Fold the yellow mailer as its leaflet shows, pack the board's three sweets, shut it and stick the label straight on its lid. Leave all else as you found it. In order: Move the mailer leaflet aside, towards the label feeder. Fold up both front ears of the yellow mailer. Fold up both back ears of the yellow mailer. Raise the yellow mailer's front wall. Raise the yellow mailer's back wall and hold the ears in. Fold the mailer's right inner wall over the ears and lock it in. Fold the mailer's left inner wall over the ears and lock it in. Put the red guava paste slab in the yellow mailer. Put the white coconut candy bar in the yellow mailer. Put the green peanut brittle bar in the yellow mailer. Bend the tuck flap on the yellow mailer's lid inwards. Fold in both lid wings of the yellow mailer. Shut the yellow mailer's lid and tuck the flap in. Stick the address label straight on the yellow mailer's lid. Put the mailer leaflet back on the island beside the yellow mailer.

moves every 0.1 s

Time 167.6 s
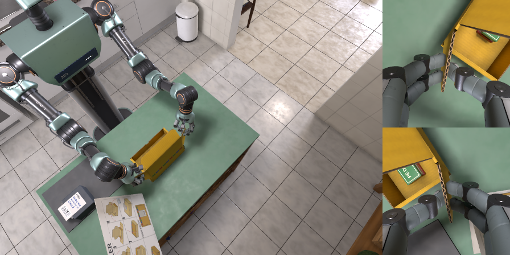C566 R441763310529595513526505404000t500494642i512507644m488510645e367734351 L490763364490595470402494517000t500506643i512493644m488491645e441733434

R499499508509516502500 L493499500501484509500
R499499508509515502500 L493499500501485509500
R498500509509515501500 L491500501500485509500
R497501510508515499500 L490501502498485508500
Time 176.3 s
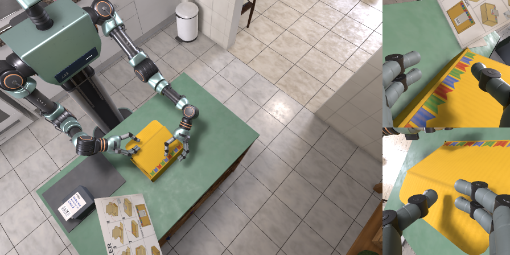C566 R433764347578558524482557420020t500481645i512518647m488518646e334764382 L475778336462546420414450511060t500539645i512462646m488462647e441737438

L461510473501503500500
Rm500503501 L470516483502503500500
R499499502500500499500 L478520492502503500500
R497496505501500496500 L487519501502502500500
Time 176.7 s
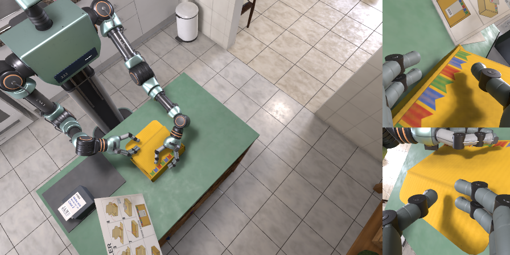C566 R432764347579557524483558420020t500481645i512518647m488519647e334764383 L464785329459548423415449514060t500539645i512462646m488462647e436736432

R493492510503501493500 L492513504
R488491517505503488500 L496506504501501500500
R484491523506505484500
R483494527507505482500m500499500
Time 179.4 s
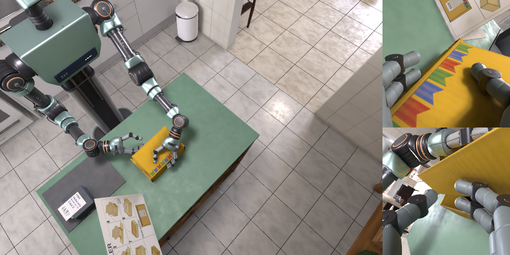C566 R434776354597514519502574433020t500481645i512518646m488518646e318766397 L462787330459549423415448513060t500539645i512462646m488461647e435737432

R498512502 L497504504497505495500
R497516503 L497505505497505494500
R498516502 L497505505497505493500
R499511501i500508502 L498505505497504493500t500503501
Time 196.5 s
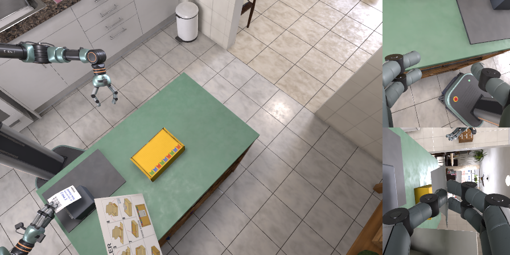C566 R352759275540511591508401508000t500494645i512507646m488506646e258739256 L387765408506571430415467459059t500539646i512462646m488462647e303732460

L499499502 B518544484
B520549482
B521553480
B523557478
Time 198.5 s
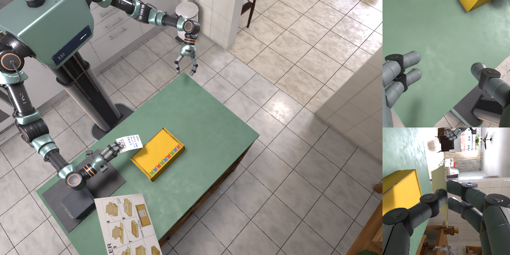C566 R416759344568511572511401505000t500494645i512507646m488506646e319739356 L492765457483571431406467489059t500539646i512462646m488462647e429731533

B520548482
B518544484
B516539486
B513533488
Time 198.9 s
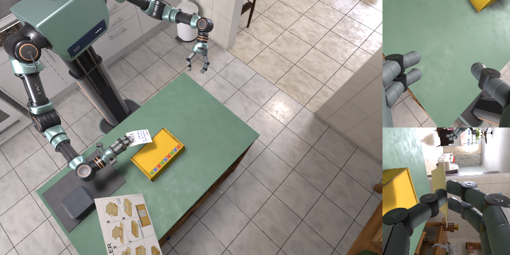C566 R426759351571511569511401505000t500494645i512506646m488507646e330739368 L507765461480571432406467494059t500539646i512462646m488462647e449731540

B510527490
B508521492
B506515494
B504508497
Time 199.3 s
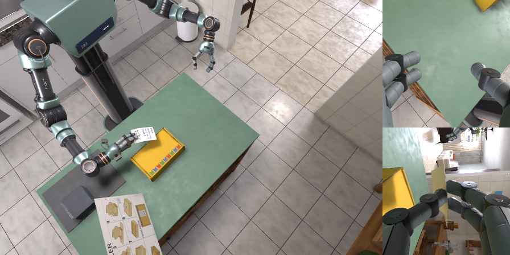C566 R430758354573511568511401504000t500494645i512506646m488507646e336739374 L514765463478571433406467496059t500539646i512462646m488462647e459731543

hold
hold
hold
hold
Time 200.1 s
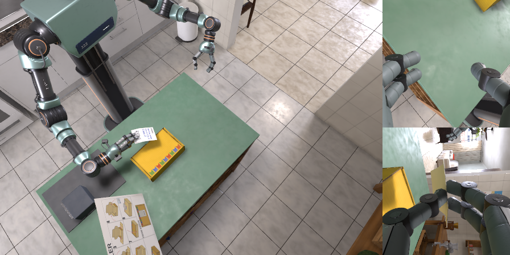C566 R430759354573511568511401504000t500494645i512506646m488507646e337739374 L514765462478571433406467496059t500539646i512462646m488462647e459731543

hold
R511508504500508500500
R523518508499515501500
R527522510499519501500i500491496m500490495
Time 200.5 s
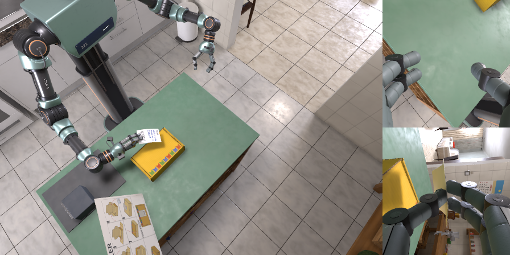C566 R437763355581512558512401503000t500494645i512506646m488506646e336741378 L514765462478571433406467496059t500539646i512462646m488462647e459731543

R524518508499520501500
R521517506500520500500
R517514503500520500500
R513512501499520500500
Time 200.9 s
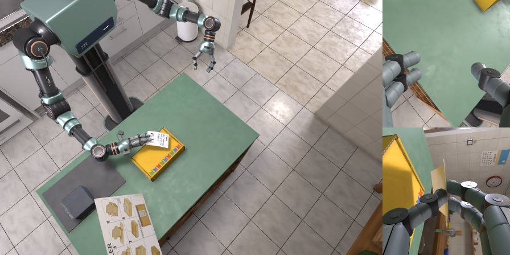C566 R446770357594513533513401500000t500494645i512506646m488506646e334746389 L514765462478571433406467496059t500539646i512462646m488462647e459731543

R509510500499520500500
R506508498500519499500
R503506497500519499500
R500504496500520500500
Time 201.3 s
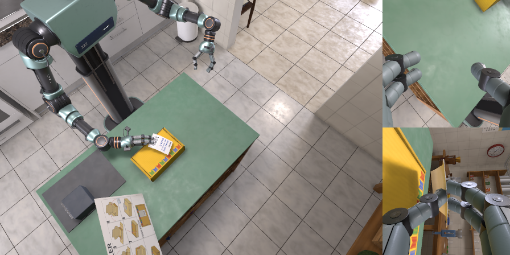C566 R448774355599512507512401497000t500494645i512506646m488506646e330750399 L514765462478571433406467496059t500539646i512462646m488462647e459731543

R496503495500520500500
R493502494500520499500
R490501493500520499500
R487500492500520499500
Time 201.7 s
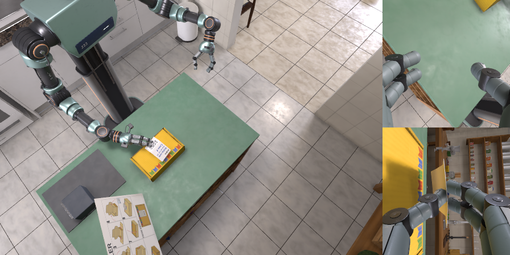C566 R445775352597512479511401494000t500494645i512506646m488506646e327751410 L514765462478571433406467496059t500539646i512462646m488462647e459731543

R486501493501518499500
R489512495500512499500
R495522498500505500500
R498520500503501503500
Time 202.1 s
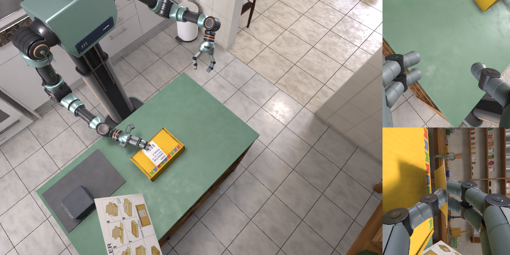C566 R442781350593512465509401491000t500494645i512506646m488506646e326752416 L514765462478571433406467496059t500539646i512462646m488462647e459731543

R499509501506499506500
R497503501507499508500
R496502502507500508500
R497502502508500508500
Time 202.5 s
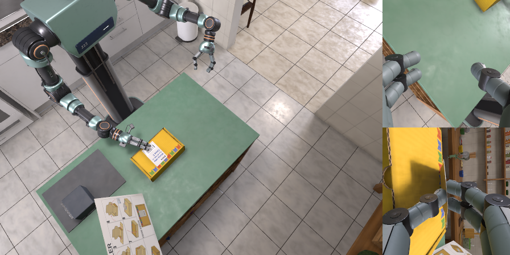C566 R442783350591525468520404482000t500494645i512506646m488506646e326751416 L514765462478571433406467496059t500539646i512462646m488462647e459731543

R498502502509500509500
R498502501510500510500
R497503500510500511500
R497503500510500511500
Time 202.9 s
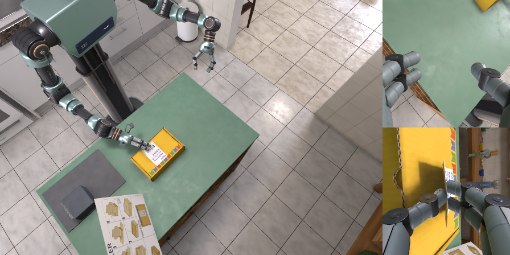C566 R441785351587542472533411470000t500494645i512506646m488506646e326751414 L514765462478571433406467496059t500539646i512462646m488462647e459731543

R499503499511500513500
R500503499512501513500
R500502499508501509500
hold
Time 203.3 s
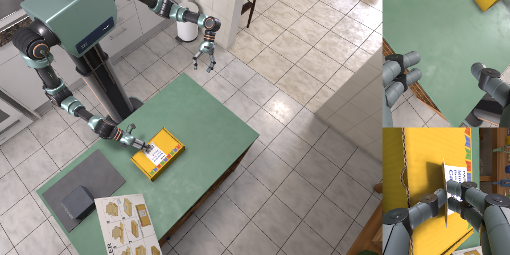C566 R441786351579557478545421459000t500494645i512506646m488506646e330752410 L514765462478571433406467496059t500539646i512462646m488462647e459731543

hold
hold
R500497499503500503500t500508496i500493497m500493496
R501497498507500507500t500503499i500498499m500497499
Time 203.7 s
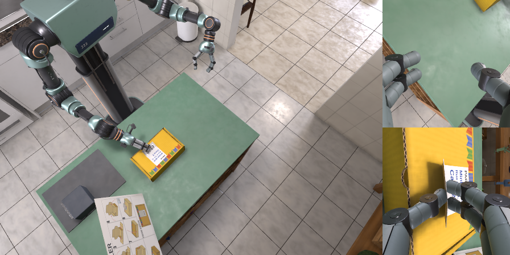C566 R441786350577560480548424456000t500494645i512506646m488506646e330752409 L514765462478571433406467496059t500539646i512462646m488462647e459731543

R503496497509500509500t500499500i500501500m500501500
R503497497508500509500
R503497497507501511500t500498500i500502500m500502500
R503497498506503513500t500497500i500503500m500503500
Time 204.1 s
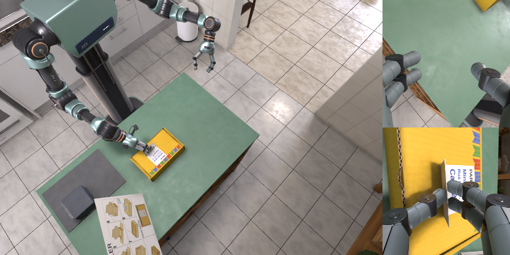C566 R442785349568572486557437448000t500492645i512508646m488508646e337751404 L514765462478571433406467496059t500539646i512462646m488462647e459731543

R503497498505504514500t500490500i500509500m500508500
R503498498505504515500t500482500i500513500m500513500
R503499498505504515500t500481500
R503499498505504515500t500489500i500503500m500504500
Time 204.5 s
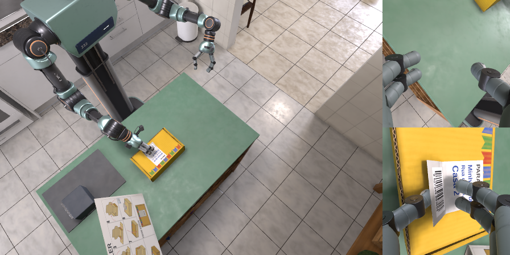C566 R444785348550586488566454441027t500475645i512520646m488519646e350751402 L514765462478571433406467496059t500539646i512462646m488462647e459731543

R503499498504503514500t500487499i500507500m500508500
R503499498504503515500t500488499i500508500m500508500
R503500499504503515500
R503500499503502515500t500494500
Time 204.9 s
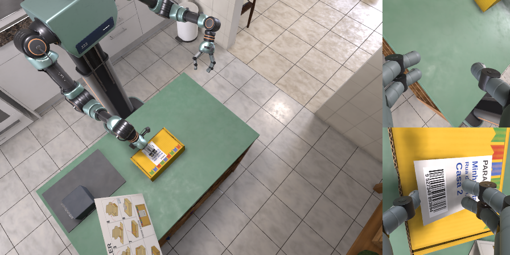C566 R445786348531595492571471436046t500464644i512527646m488526646e363747400 L514765462478571433406467496059t500539646i512462646m488462647e459731543

R503501499503502516500t500498500
R503501498504502516500t500501501
R502502499505502515500t500503501
R500503500507501514500t500505501
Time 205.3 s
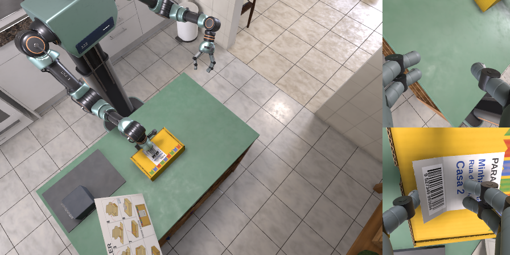C566 R446787347509600497574491433046t500464645i512528646m488527646e375741396 L514765462478571433406467496059t500539646i512462646m488462647e459731543

R499504501508500514500t500505501
R499503500508500513500t500499501i500506500m500507500
R499502501505500509500
R498500502t500497500
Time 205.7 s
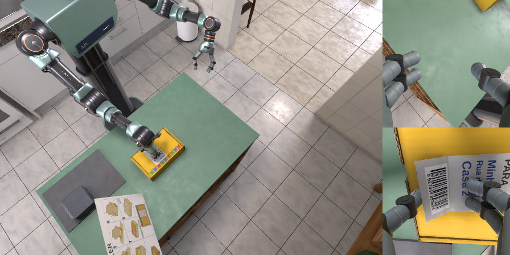C566 R445788347493600506574509433048t500466646i512531646m488531646e384734391 L514765462478571433406467496059t500539646i512462646m488462647e459731544

R496500503501500501500i500504501
R495500504501500501500t500494500i500507501m500507501
R495500504t500493500i500511501m500511501
R495501503t500495500i500510500m500508500
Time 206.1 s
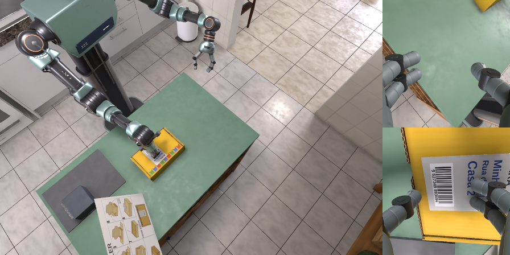C566 R444788349492599507574510433060t500460646i512538647m488538647e384734391 L514765463478571433406467496059t500539646i512462646m488462647e459731544

R496501503i500509500m500506500
R495501503m500505500
R488501509500500499500i500506500
R480502516499500498500
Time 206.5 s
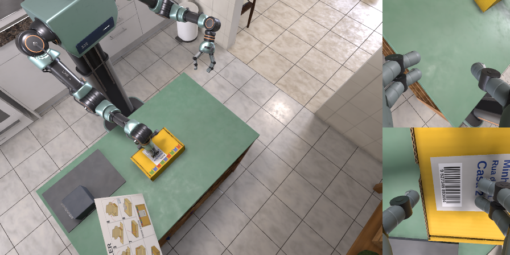C566 R441788351493600506574509433069t500459646i512546646m488543646e382737393 L515765462478571433406467496059t500539646i512462646m488462647e459731543

R475503522498500497500i500501500m500500501
R476502521498500498500i500498501
R491501506i500496501m500497501
R509501489i500495500m500496500
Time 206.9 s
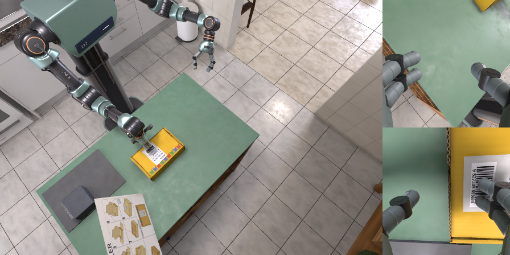C566 R436788356496600504574505433067t500459646i512544647m488542647e374743401 L514764463478571433406467496059t500539646i512462646m488462647e459731544

R520500479501500501500i500495500m500496500
R522500478502500502500
R521500479
R520499481501500501500m500502500
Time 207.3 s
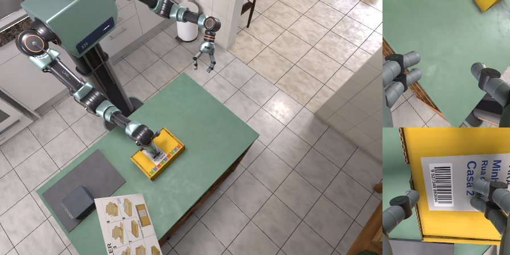C566 R445788348494600505574508433062t500459646i512538647m488537647e383735392 L515765462478571433406467496059t500539646i512462646m488462647e459731543

R519500481501500501500
R518500482502500501500i500502500m500504500
R512500487i500503500
Ri500504500m500504500
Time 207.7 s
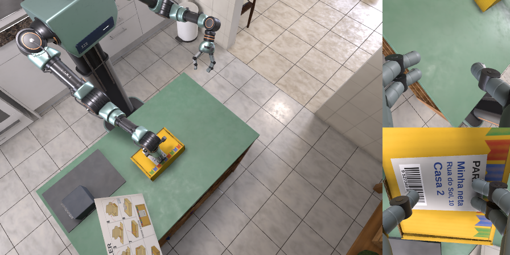C566 R452788342492599507574511433062t500459646i512538646m488538646e392724384 L515765462478571433406467496059t500539646i512462646m488462647e459731544

Rm500505500
Ri500504500
R497499501
R496487502i500503501
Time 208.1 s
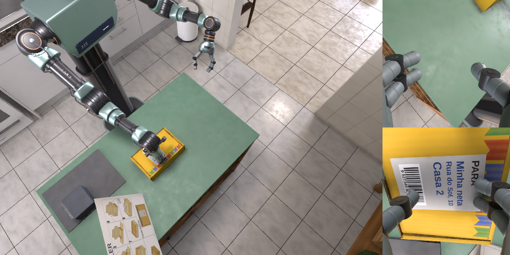C566 R452787342493599507574510433066t500459646i512541646m488541646e392724384 L514765463478571433406467496059t500539646i512462646m488462647e459731544

R495473501500501499500t500504500i500497501m500497501
R492467492500506496500t500505500i500495500m500495500
R488469482501511492500t500505500
R486473476502514489500t500505500i500495500m500495500
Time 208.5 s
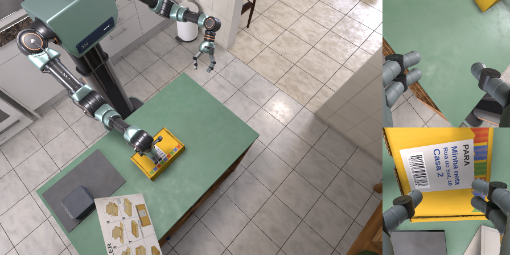C566 R449775337501600508567505426057t500463646i512537647m488537646e387727383 L515765463478571433406467496059t500539646i512462646m488462647e459731544

R487473474502515488500t500501500i500499500m500499500
R487475475503515488500t500508498i500494499m500494499
R488475475502514488500t500501500i500497500m500497500
R488475475502515488500t500508498i500494499m500494499
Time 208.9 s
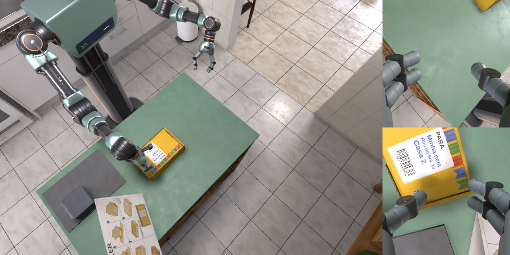C566 R445765327520598509550497414048t500468645i512533646m488533646e377728374 L514765462478571433406467496059t500539646i512462646m488462647e459731544

R488475476502515488500t500498501i500500501m500500501
R488476476502515488500
R488477475502515488500t500496501
R488478475502515488500
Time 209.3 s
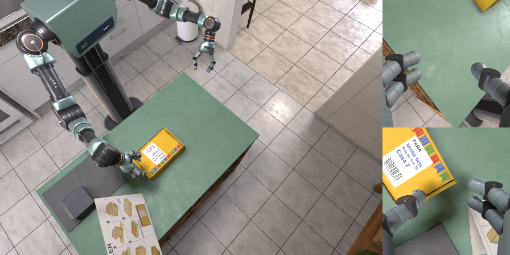C566 R441755317537593505530494405050t500466646i512533647m488533647e366727367 L514765462478571433406467496059t500539646i512462646m488462647e459731544

R488479475502514488500
R488480476502514488500
R488480476501515488500
R488482476501515489500
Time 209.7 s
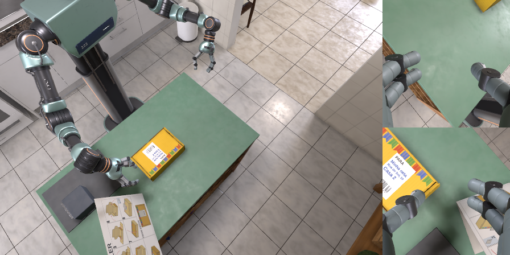C566 R437747306552585498508493401050t500466646i512533647m488533647e355725361 L514765462478571433406467496059t500539646i512462646m488462647e459731544

R488483476502515488500
R489484477502515488500
R488485476502515488500
R489486476501514488500
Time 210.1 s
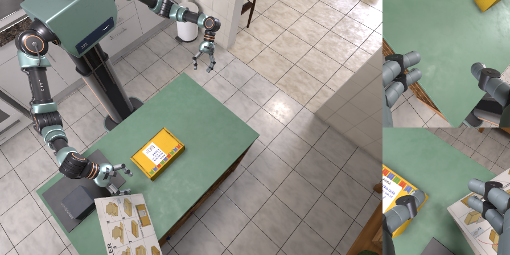C566 R433741296564576488487496401050t500466646i512533647m488533647e345723358 L514765462478571433406467496059t500539646i512462646m488462647e459731544

R489488477501514488500
R489489477502515488500
R489490477502515488500
R489491477501515488500
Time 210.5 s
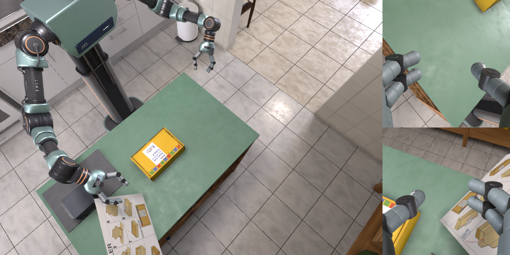C566 R429737286572565476466502406050t500466646i512533647m488533647e336721356 L514765462478571433406467496059t500539646i512462646m488462647e459731543

R489492477501515489500
R489493477502515489500
R489494477502515488500
R490496477501514488500
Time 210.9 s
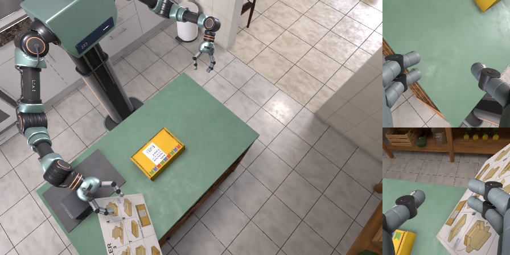C566 R425734276575554462448512415050t500466646i512533647m488533647e330720356 L514765462478571433406467496059t500539646i512462646m488462647e459731543

R490496478501514488500
R490497477501515488500
R490498478501515489500
R490499477502515489500
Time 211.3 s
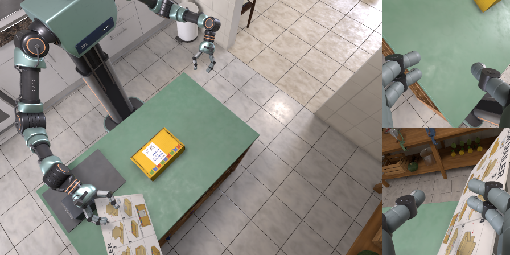C566 R421733265574543447435523428050t500466646i512533647m488533647e328720357 L514765462478571433406467496059t500539646i512462646m488462647e459731543

R490499477502515488500
R490500477501515488500
R491501477501515488500
R491501477501515489500
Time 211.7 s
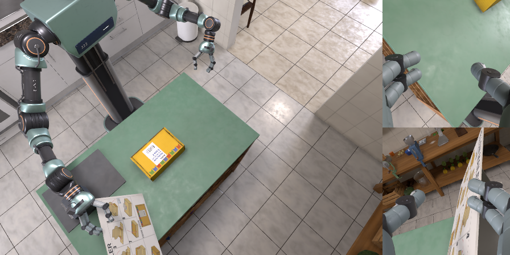C566 R418734255567532434426536443050t500466646i512533647m488533647e330722357 L514765462478571433406467496059t500539646i512462646m488462647e459731543

R490500477502516488500
R490501477502515488500
R491501479501514489500
R495500487500509493500
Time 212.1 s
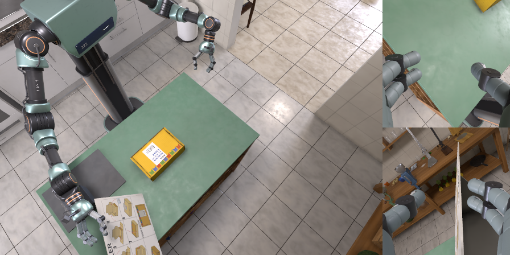C566 R414734245557524422423549459050t500466646i512533647m488533647e335723358 L514765462478571433406467496059t500539646i512462646m488462647e459731543

hold
hold
hold
hold
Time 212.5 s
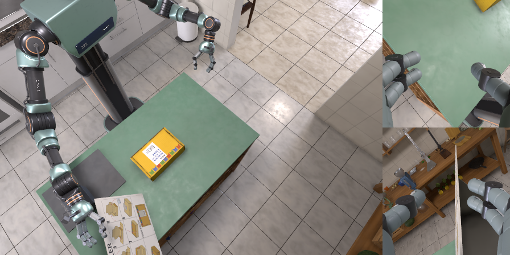C566 R414734245557523421423550460050t500466646i512533647m488533647e337723358 L514765462478571433406467496059t500539646i512462646m488462647e459731544

R499499501
R499499502
hold
hold
hold
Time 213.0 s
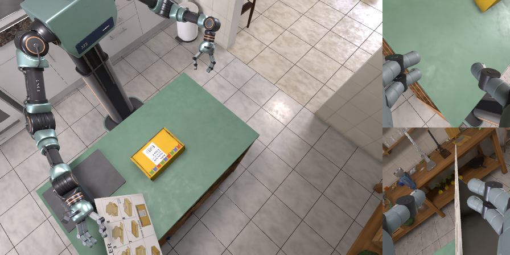C566 R414734245556523421423550460050t500466646i512533647m488533647e336723358 L514765462478571433406467496059t500539646i512462646m488462647e459731543

R501508502503500501500t500505500i500494500m500495500
R503518502505501502500
R504524502506501503500t500505500i500494500m500494500
R504523501505500503500t500503499i500497499m500497499
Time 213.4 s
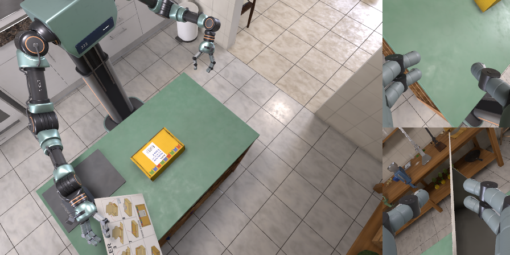C566 R415742245555530422421550464040t500471646i512528647m488529647e339724358 L514765462478571433406467496059t500539646i512462646m488462647e459731543

R506518497503500502500t500512497i500490498m500490498
R507513492t500504499i500496499m500497499
R508510489t500509498i500492498m500492498
R507510488t500495502i500504501m500503501
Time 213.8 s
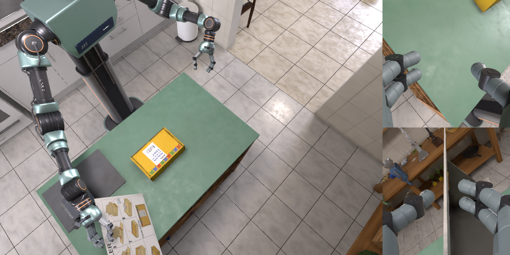C566 R418748242555532423421550465026t500479644i512521645m488522645e347722357 L514765462478571433406467496059t500539646i512462646m488462647e459731543

R508510488i500504501m500503501
R507509489
R505506494
hold
